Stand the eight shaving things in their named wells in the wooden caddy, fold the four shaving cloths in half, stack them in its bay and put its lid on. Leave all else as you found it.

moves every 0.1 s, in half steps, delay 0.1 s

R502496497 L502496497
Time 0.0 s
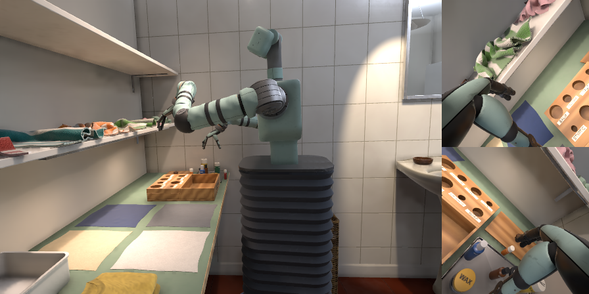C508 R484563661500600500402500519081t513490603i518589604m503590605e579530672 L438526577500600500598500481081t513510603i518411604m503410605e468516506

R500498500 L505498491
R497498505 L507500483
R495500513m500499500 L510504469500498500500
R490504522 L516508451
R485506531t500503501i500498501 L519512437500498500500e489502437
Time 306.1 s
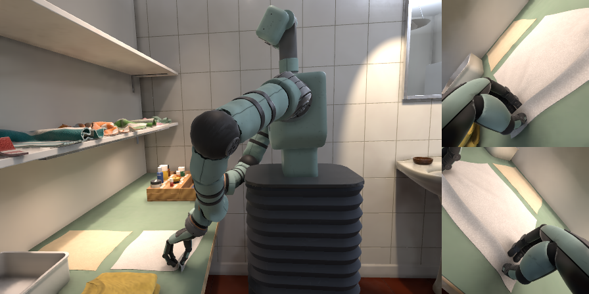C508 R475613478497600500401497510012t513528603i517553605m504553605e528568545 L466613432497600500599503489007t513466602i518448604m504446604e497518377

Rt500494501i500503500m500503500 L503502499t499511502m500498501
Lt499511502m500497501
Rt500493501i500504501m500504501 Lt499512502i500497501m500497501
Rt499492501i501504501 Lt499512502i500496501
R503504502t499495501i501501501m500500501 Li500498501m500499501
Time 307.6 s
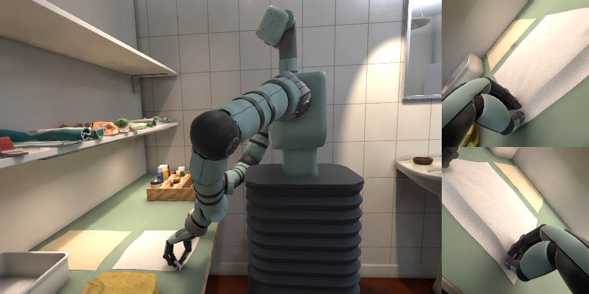C508 R475613478498600500401498510000t515537601i520548604m503550603e528568545 L466614432498600500599502489000t513463601i516451603m504449603e497518377

Rt500519490i496486494m501493498 Lt504479489i501517493m500509497
Rt500522488i495484493m501493497 L502500501
R502502501t500523488
Ri497482492 L502502501t501480489i492513494m500509496
Li492512495m501509497
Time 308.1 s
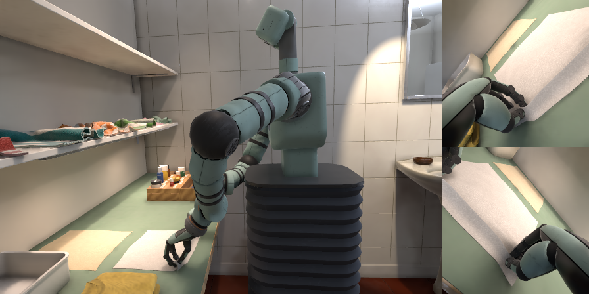C508 R475613478498600500401498510000t514537601i514549604m504547603e528568545 L466614432498600500599502489000t516460600i525454603m503451603e497518377

Rt503523487i502480491m500493497 Li493514494
Li498517492
R500504500 Lt505480489i499518492m501511496
Rt500524487 L500504500
Ri498479490
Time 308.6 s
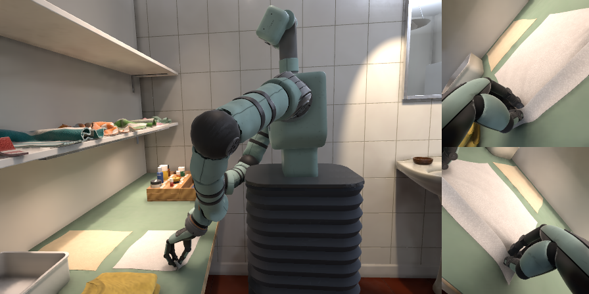C508 R475613478498600500401498510000t517537602i519548605m503544602e528568546 L466613432497600500599503489000t512460601i519453604m504450604e497518377

Rm501495498 Lt505479488m500511496
Rm501495498 Li498518491
Rt501524486
Ri499477489m501494498 Lt505478488
Lm502511495
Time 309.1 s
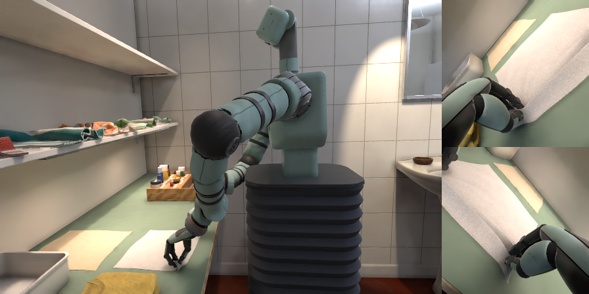C508 R475613478498600500401498510000t516539602i517549605m504544603e528568545 L466613432497600500599503489000t512460601i519453604m502451605e497518377

hold
hold
R502496501501502498500 L500496500501502498500
R499486502501504498500 L499484502501504498500
R494464503500506500500i498477489m500493497e488494498 L495464504500506500500m500512495
R492444507500508500500e471486502 L494444506500508500500t505478487
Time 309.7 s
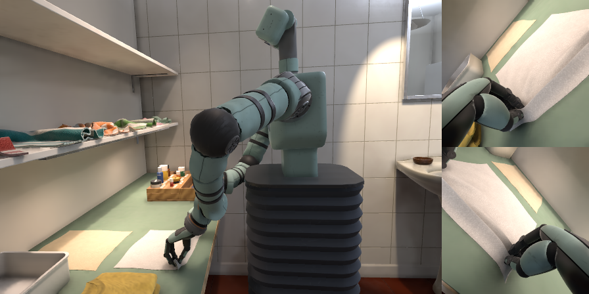C508 R475612478499600501401499512000t517539602i518549605m504544603e529568545 L466612432498600500599502488000t512460601i519453605m504451605e497516376

R488432509500506500500e469484503 L492430510498506499500
R485424510t501524486e476486498 L490424510499502497500i497519490
R482422511499500497500e473482499 L485422510
R481422510e469480499 L482422511499500497500
R480424512501498498500t501525485e464476498 L482422511499498497500m501511494
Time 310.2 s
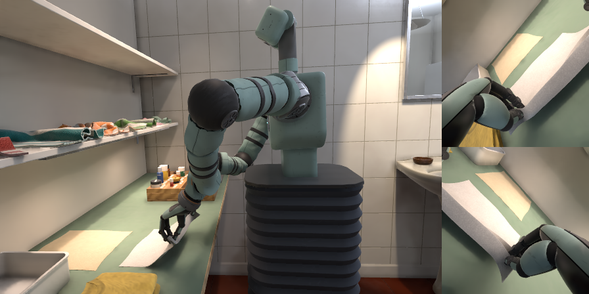C508 R471594480499600500401499516000t516539602i517548606m504543603e521564546 L463594434499600500599501484000t512459601i520453605m503452605e497502374

R480424512502498497500i499477488e468476496 L485422510499498497500
R480422512499498497500e466472495 L485420510499498497500
R482422513499498497500e460468498 L484422512499498497500
R483422514501498498500e457464499 L485422515499498497500
R484424516501498498500e461462501 L489422516499496497500
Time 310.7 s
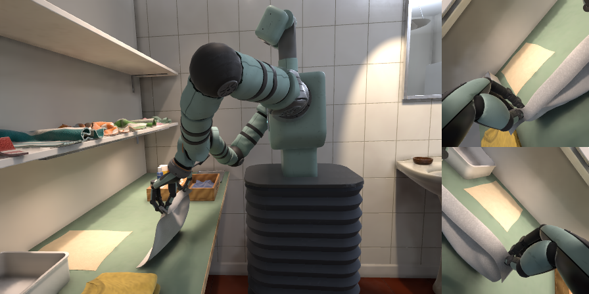C508 R464571483502600500401502514000t516539602i518549606m504543603e509555545 L457570437502600500599498486000t512459601i520453605m502452605e500486373

R487424523499498497500e464464507 L493424521499496497500
R494426531500498496500e466468511 L499426531499498497500
R501430539500496496500e456454533 L505430540497498496500
R504432546499496497500e438416571 L510434547498498495500
R509438553500498496500e436392590 L514438553498498495500
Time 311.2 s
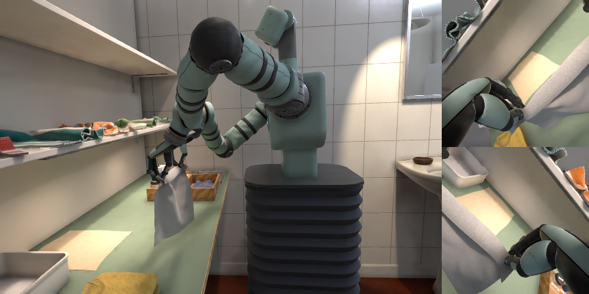C508 R462553490505600499401505511000t516539602i518549606m504543603e501546549 L456552443505600500599495489000t512459601i520453605m502452605e499477376

R513444558499498493500e453394588 L516444557
R517452564e477410586 L518454563499498497500
R518462570500500496500e496428585 L519464568
R521478573e511446586 L521478573501498498500
R523490577e524462589 L522490576
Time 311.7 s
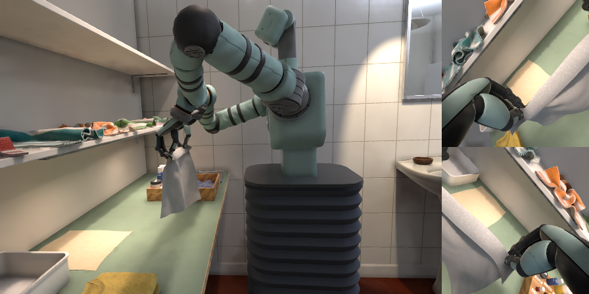C508 R464539506507600499401507509000t516539602i518549606m504543603e491521574 L460539460508600499599492491000t512459601i520453605m502452605e490468388

R521496581e535470586 L522496579
R521498581500500496500e543486579 L522498579
R522498579e550502571 L523498577
R522500576e555512565 L523496574
R523500574e560516561 L523496574501500498500
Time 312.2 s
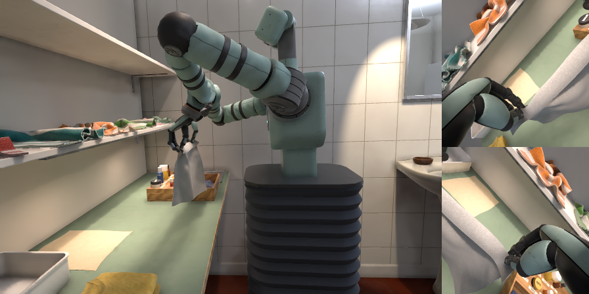C508 R470538528509600499401509509000t516539602i518549606m504543603e501515596 L465538481509600499599491491000t512459601i520453605m502452605e478464411

R523498574e565518557 L523498574
R522498576e571518553 L523498574500502500500
R522498576e574518548 L521498573
R522498576e577518543 L520498575
R521498573e576516536 L521498573
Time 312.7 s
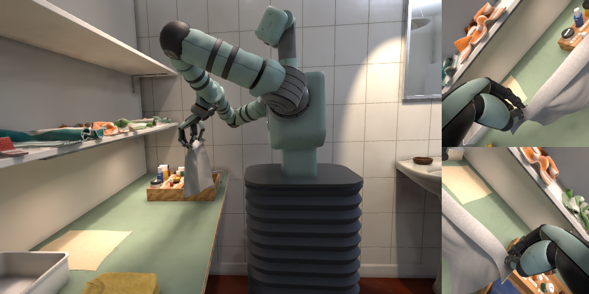C508 R476538552509600499401509509000t516539602i518549606m504543603e524521615 L471538505510600498599490491000t512459601i520453605m502452605e475461439

R521498573e579516530 L522498572
R521498573e579516526 L522498572
R521498573501500498500e576518520 L521498573501500498500
R522498572e571520512 L519496573
R519498568e563520506 L518496567
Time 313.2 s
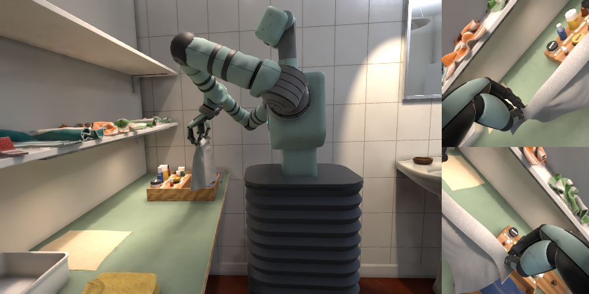C508 R481538571510599498401510509000t516539602i518549606m504543603e542525621 L477538524510599498599489491000t512459601i520453605m502452605e478462457

R518498563e553520500 L517498560
R516498550e540518497 L514498549
R512498536 L510496535
R508498523 L506496522
R505496512503500499500 L503496511
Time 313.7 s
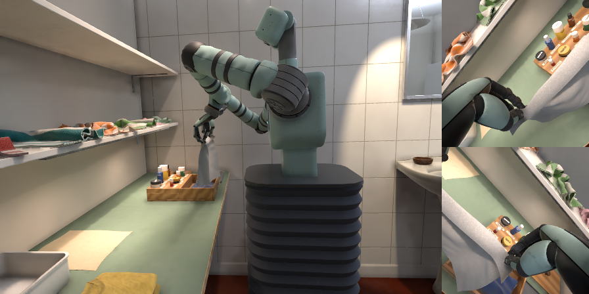C508 R485538588510599498401510509000t516539602i518549606m504543603e556530621 L481538541511599498599489491000t512459601i520453605m502452605e483465471

R503496504 L501496503
hold
hold
hold
hold
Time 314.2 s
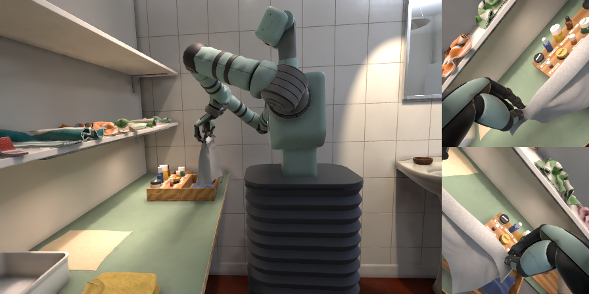C508 R485538589510599499401510509000t516539602i518549606m504543603e557530621 L481538543511599499599489491000t512459601i520453605m502452605e483466472

R502496497 L503498495
R503496495 L502498492
hold
hold
R502496497 L502496497
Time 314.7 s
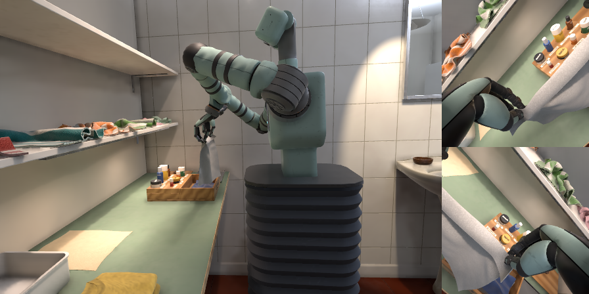C508 R485538589510599499401510509000t516539602i518549606m504543603e557529622 L481538542510599499599489491000t512459601i520453605m502452605e483465472

hold
hold
B501496500
B503486500
B506472500
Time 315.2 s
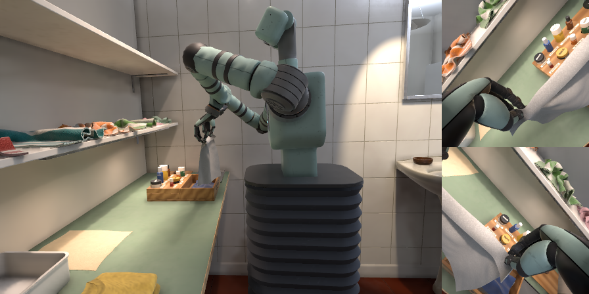C508 R485538589510599500401510509000t516539602i518549606m504543603e557530624 L481538543510599499599490491000t512459601i520453605m502452605e483465475

B508460500
B510451500
B511447499
B511447499
B510452500
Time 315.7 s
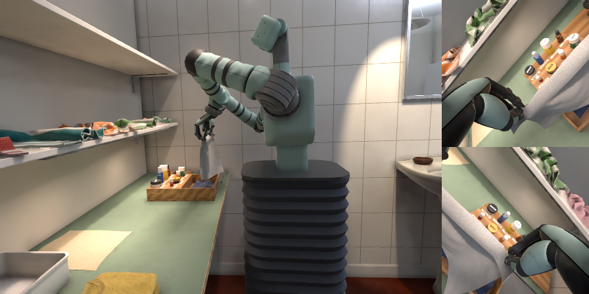C508 R484538613511599499401511509000t516539602i518549606m504543603e556530645 L479538566511599499599489491000t512459601i520453605m502452605e482466496

B509461500
B506473500
R501492487 B503487500
hold
hold
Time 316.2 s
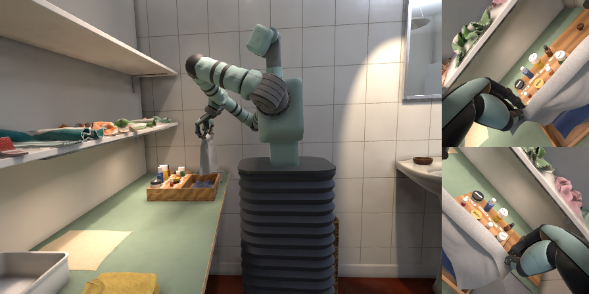C508 R482538632510599499401511509000t516539602i518549606m504543603e554529664 L478538585511599498599489491000t512459601i520453605m502452605e480465513

hold
hold
hold
hold
hold
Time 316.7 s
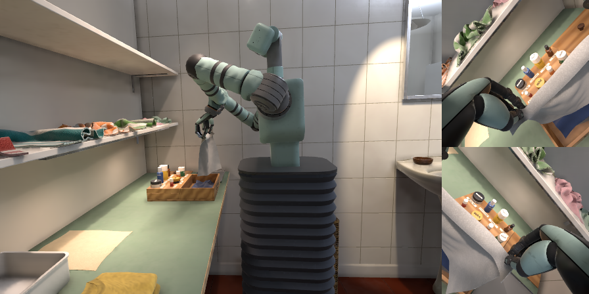C508 R483538631510599499401510509000t516539602i518549606m504543603e555530664 L478538584511599499599489491000t512459601i520453605m502452605e480465514

hold
hold
hold
hold
L502498501
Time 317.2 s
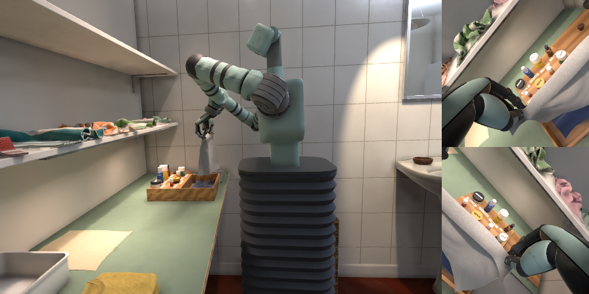C508 R483538631510599499401510509000t516539602i518549606m504543603e555529664 L478538584510599499599489491000t512459601i520453605m502452605e480465514

hold
hold
hold
hold
hold
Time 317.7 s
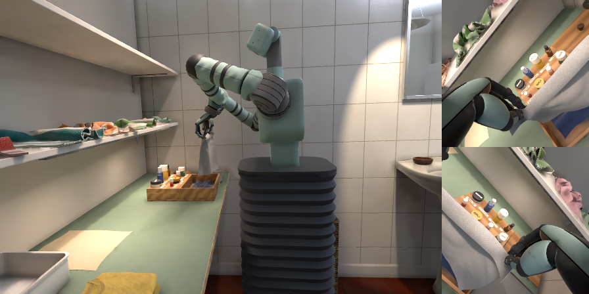C508 R483538631510599499401510509000t516539602i518549606m504543603e555529664 L478538585511599499599489491000t512459601i520453605m502452605e480465514

hold
hold
hold
hold
hold
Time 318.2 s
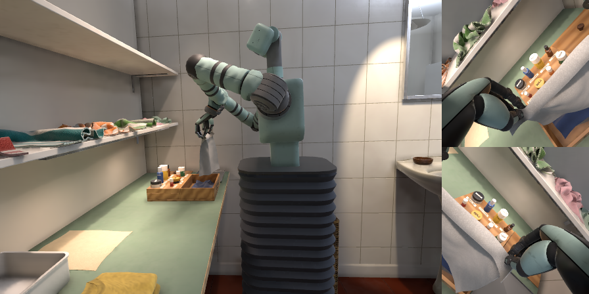C508 R483538631510599499401510509000t516539602i518549606m504543603e555529664 L478538585511599499599489491000t512459601i520453605m502452605e480465514

hold
hold
hold
hold
hold
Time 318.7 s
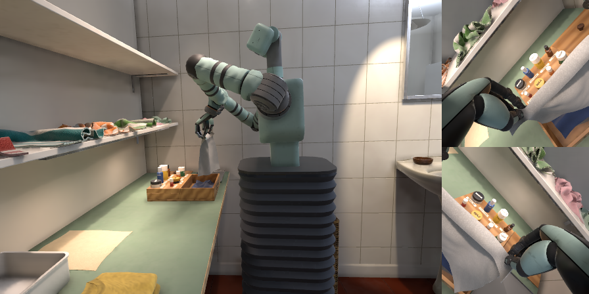C508 R483538631510599499401510509000t516539602i518549606m504543603e555529664 L478538584510599499599489491000t512459601i520453605m502452605e480465514

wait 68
R501498498 L504498497
R501498498500498500500 L504500497500498500500
R499500497500496500500 L506502497501496498500
R497500498502494501500 L508504498500494496500
R497502498501492503500 L508506498500492496500
R496502500499492502500 L508508498499490497500
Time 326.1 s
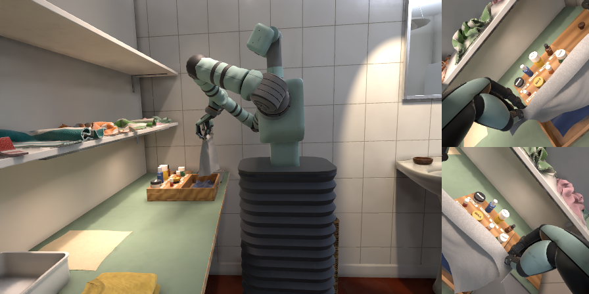C508 R482539631510599500401510506000t516539602i518549606m504543603e554531663 L479539585512599499599488494000t512459601i520453605m502452605e481466515

R496502500499490502500 L510508499499490497500
R497502498501490503500 L510508499500492496500
R497504498502492501500 L511506497502492497500
R495504497500492500500 L509506496502490497500
R495502497499490502500 L508508498500490496500
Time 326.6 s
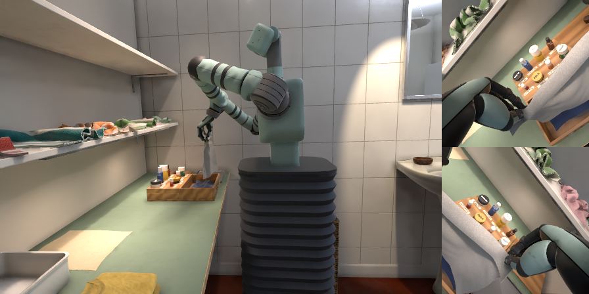C508 R480540632509600500400509498000t516539602i518549606m504543603e553535661 L481542585516599501599484502000t512459601i520453605m502452605e482467517

R497502498501490503500 L510508499500492496500
R497502498501492503500 L510508499500492496500
R497500498499494502500e492518489 L510506499499492497500
R498500499500494500500 L508504498501494498500
R498500499502494501500 L506502497501496498500
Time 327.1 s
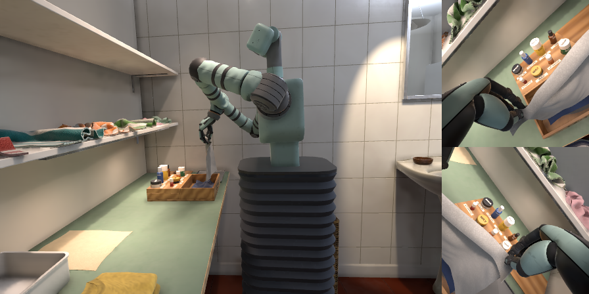C508 R478542632507600500401507489000t516539602i518549606m504543603e552539659 L483545585519598502597480511000t512459601i520453605m502452605e483468520

hold
R499496497 L502500497500498500500
R501496498
hold
hold
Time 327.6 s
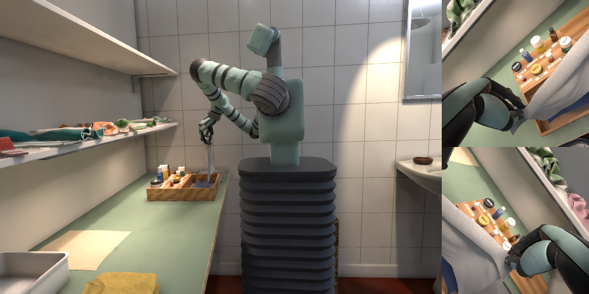C508 R478542632507600501401507487000t516539602i518549606m504543603e552540658 L484546585520598503597480513000t512459601i520453605m502452605e483468520

R501496498500498500500
hold
hold
hold
hold
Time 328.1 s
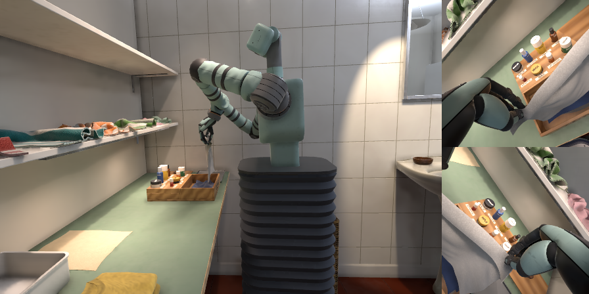C508 R478542632507600501401507486000t516539602i518549606m504543603e551540658 L484546585520598503597480513000t512459601i520453605m502452605e483468520

hold
hold
hold
hold
hold
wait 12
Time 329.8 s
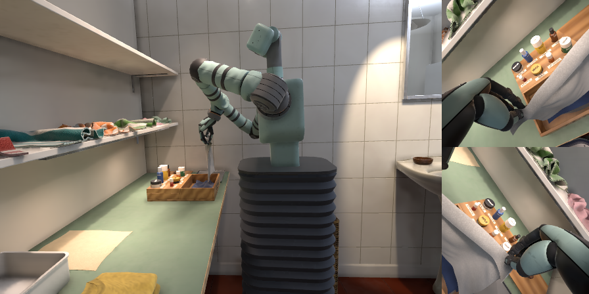C508 R478542632507600501401507486000t516540602i518549606m504543603e552540658 L484546585520598503597480513000t512459601i520453605m502452605e483468520

hold
hold
hold
hold
hold
hold
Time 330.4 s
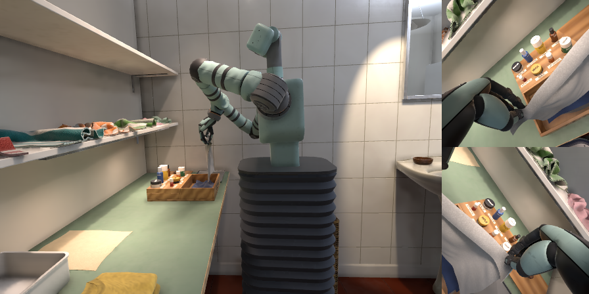C508 R478542632507600501401507486000t516540602i518549606m504543603e552540658 L484546585520598503597480513000t512459601i520453605m502452605e483468520

hold
hold
hold
hold
hold
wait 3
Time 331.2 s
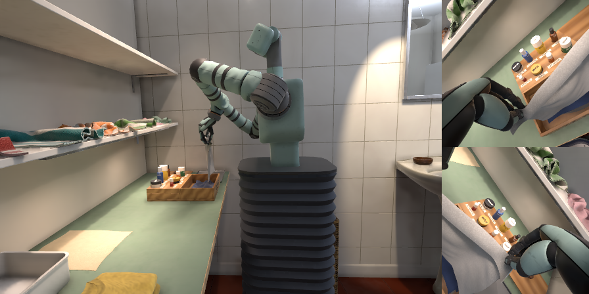C508 R478542632507600501401507486000t516540602i518549606m504543603e552540658 L484546585520598503597480513000t512459601i520453605m502452605e483468520

hold
hold
hold
hold
hold
hold
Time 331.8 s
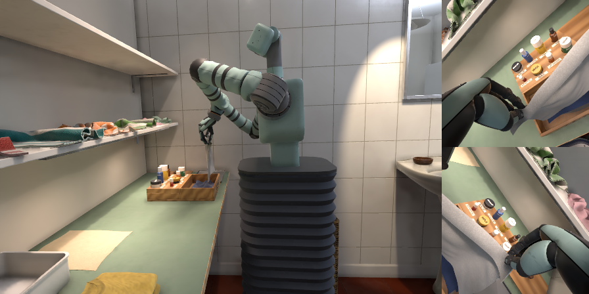C508 R478542632507600501401507486000t516540602i518549606m504543603e552540658 L484546585520598503597480513000t512459601i520453605m502452605e483468520

hold
hold
hold
hold
hold
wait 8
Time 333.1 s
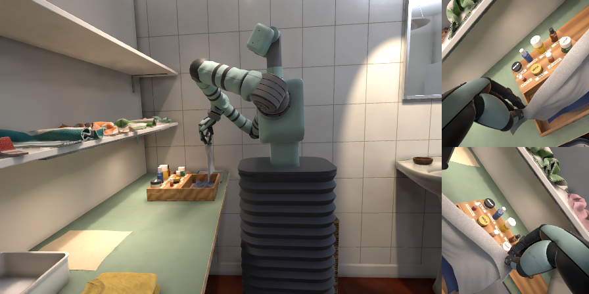C508 R478542632507600501401507486000t516540602i518549606m504543603e552540658 L484546585520598503597480513000t512459601i520453605m502452605e483468520

hold
hold
hold
hold
hold
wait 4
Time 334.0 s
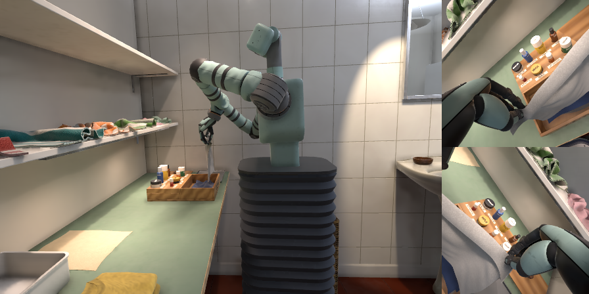C508 R478542632507600501401507486000t516540602i518549606m504543603e552540658 L484546585520598503597480513000t512459601i520453605m502452605e483468520

R504500497 L505500496
R505504496 L505506496
R505510496 L507512495
R507516495501500498500 L508518493
R508522493 L508524493
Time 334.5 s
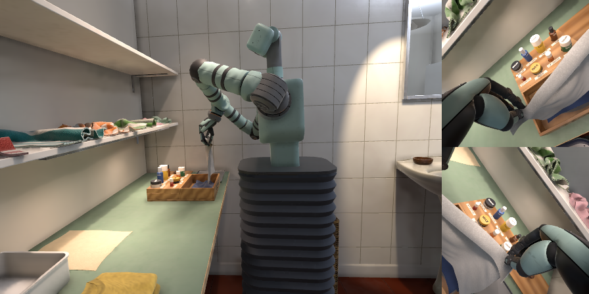C508 R478545632507600501401507486000t516540602i518549606m504543603e553542657 L485548585520598503597480513000t512459601i520453605m502452605e483470521

R507526495501500498500 L510528494
R509526496e511528481 L512530495
R511526497e513530477 L510530494e493534505
R509526496e514528478 L505530496e489536503
R506526497e513526477 L499528497e495528504
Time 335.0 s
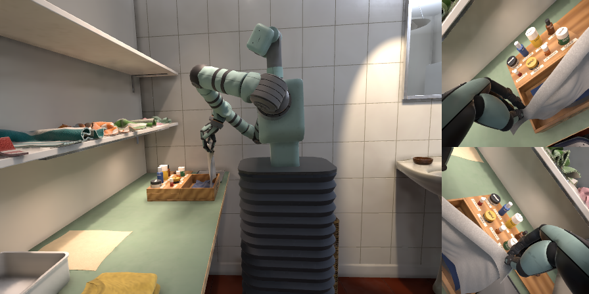C508 R480552631508600501401508486000t516540602i518549606m504543603e556548653 L487556584520598503597480513000t512459601i520453605m502452605e482475522

R498524499500502500500e505524478 L490524497499502502500
R491524500e499524477 L482520499501504503500
R487522499501504503500 L478520499500504504500
R482520499501504503500 L476520498500502504500
R481518501501504503500 L475518500500504504500
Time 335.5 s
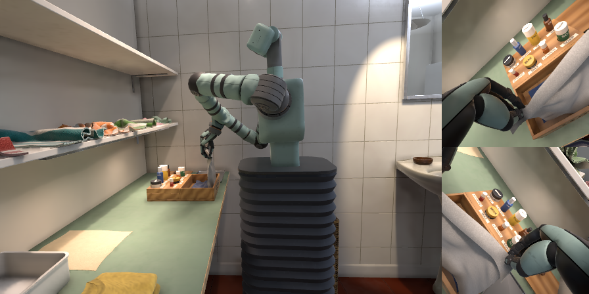C508 R479560631508600501401508488000t516540602i518549606m504543603e557555646 L483564585519598502598481511000t512459601i520453605m502452605e481481523

R483520502 L478520499500504504500e491532495
R484520500501504503500 L479520500502504505500e491532495
R485520498501506503500 L480520498502506505500e493528496
R485522498501506503500 L479520497500506504500e490538492
R487522499501506503500 L478520499502504505500e490544490
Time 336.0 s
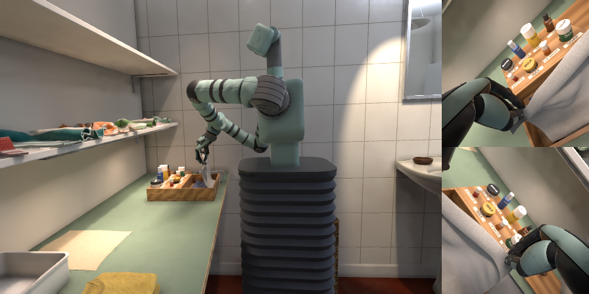C508 R473567632506600500400506493000t516540602i518549606m504543603e555561640 L476571585514599501599486506000t512459601i520453605m502452605e478491521

R487522499 L478522499502504505500e493538492
R485522498502504501500 L478522499500506504500e495538493
R485520498501506503500 L479520500502506505500e493544487
R487522499501506503500 L480520498502504505500e493550484
R487522499501504503500 L480520498502504505500e496550486
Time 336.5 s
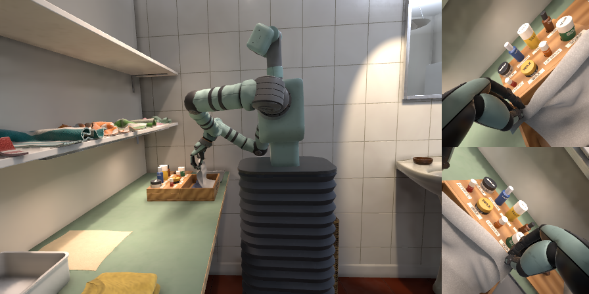C508 R469574632505600500400505497000t516540602i518549606m504543603e554564635 L469577585511599500599489502000t512459601i520453605m502452605e476500518

R485522498501504503500 L478522499502504505500e499550486
R485520498501506503500 L478520499500504504500e502548488
R485522498501506503500 L479520500500506504500e504548489
R484522500501506503500 L479520500502506505500e504544489
R486522501501504503500 L479522497502504505500e506532494
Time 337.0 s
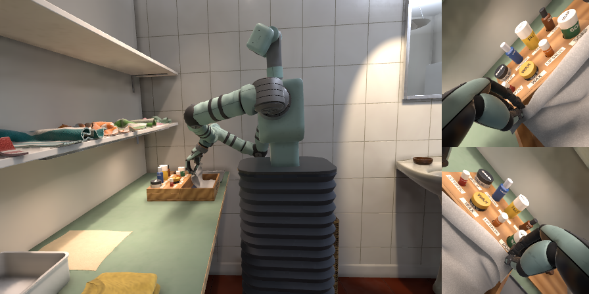C508 R464581632503600500400503502000t516540602i518549606m504543603e552566631 L463584586507600500600493498000t512459601i520453605m502452605e476513515

R487522499501504503500 L479522497502504505500
R487520499501506503500 L479520500502506505500
R487520499 L479518500502504505500
R489518499501504503500 L482516499500504504500e507522499
R492514498501504503500 L488514498500504504500e506526497
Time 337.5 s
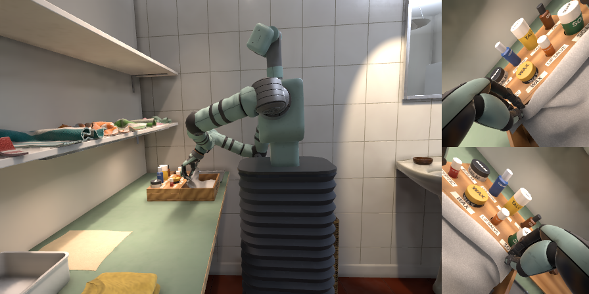C508 R459588633501600500400501506000t516540602i518549606m504543603e551568628 L456590586502600500600498494000t512459601i520453605m502452605e477519514

R492510498 L489508499e506520497
R494504499500502500500 L492504498501502503500
R498502499 L497502498
hold
hold
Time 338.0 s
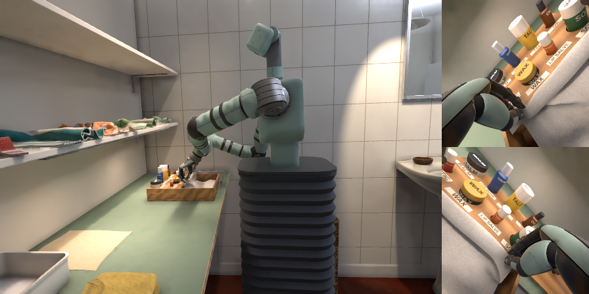C508 R457592633501600500400501509000t516540602i518549606m504543603e550568627 L453593586500600499600500491000t512459601i520453605m502452605e479523513

hold
hold
hold
hold
hold
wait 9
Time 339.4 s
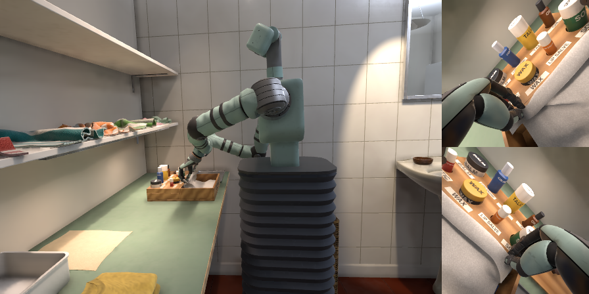C508 R457592633500600500400500509000t516540602i518549606m504543603e550568627 L453593586500600500600500491000t512459601i520453605m502452605e479523513

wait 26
R504496500 L504498497
R507498499 L506498497501500498500
R513500498501500498500 L512500495
R518502496499500497500 L518502496499500497500
R523504497499500497500 L521504496500500496500
R524506498500500496500 L523504497500500496500
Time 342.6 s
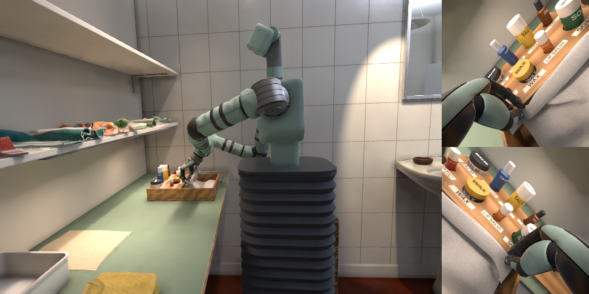C508 R459592633501600500400501509000t516540602i518549606m504543603e552569627 L455594586502600500600498491000t512459601i520453605m502452605e479524513

R524506498501500494500 L524504495498500495500
R524504498499500493500 L525504496498500495500
R525504496498500495500 L524502498499500493500
R527502497499500493500 L523500497499500493500
R527500497499500493500 L524500495499500493500
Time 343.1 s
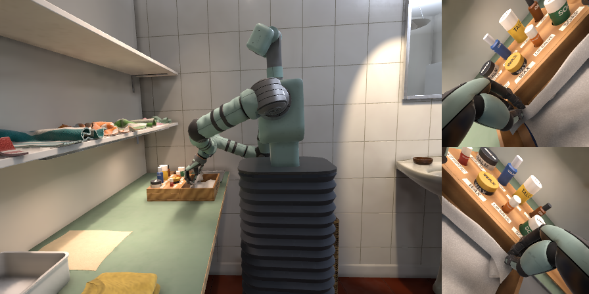C508 R466595633506600499401506509000t516540602i518549606m504543603e557569627 L462596586507600499599493491000t512459601i520453605m502452605e479526513

R524502498499500493500e510502494 L525500496499500493500
R524502498499500493500 L525500496499500493500
R525500496499500493500 L524498498499500493500
R527500497499500493500 L524500498499500493500
R526502499499500493500 L525500496500500491500
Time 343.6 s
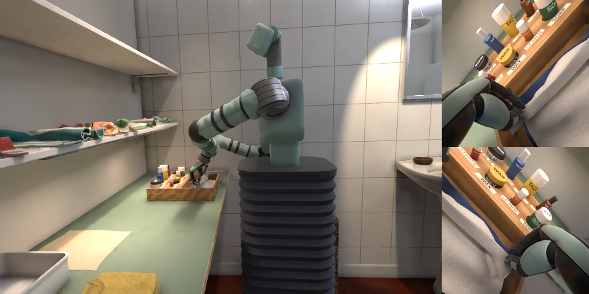C508 R473596632513599499401513509000t516540602i518549606m504543603e560569626 L468597585514599498599486491000t512459601i520453605m502452605e480527513

R524502498500500491500 L524500495500500491500
R525502496500500491500 L524502495498500492500
R525504496499500493500 L524502495498500492500
R525504496499500493500 L524502495499500493500
R524506498499500493500 L521508496500500496500
